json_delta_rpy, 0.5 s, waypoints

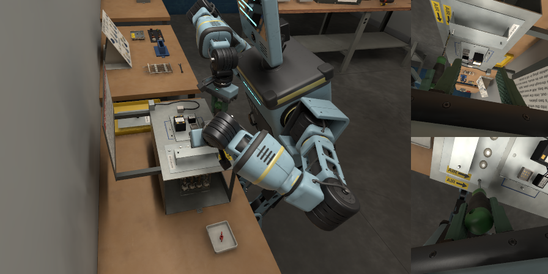R 316 65 1128, -1 0 -100, 54 -84 0, 33. L 420 220 1141, -1 -66 -75, 100 0 -1, 56. Base. Camera 618 822 1715, -24 -71 -66, -96 27 6

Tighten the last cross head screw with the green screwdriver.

{"right": {"position": {"x": 0.7, "y": -0.1, "z": 8.0}, "rotation": {"roll": 0.0, "pitch": 0.2, "yaw": 1.0}, "grip": 0.00}, "left": {"position": {"x": 0.3, "y": -0.1, "z": -0.2}}, "base": {"forward": 0.2, "left": 0.0, "turn_left": 0.0}}
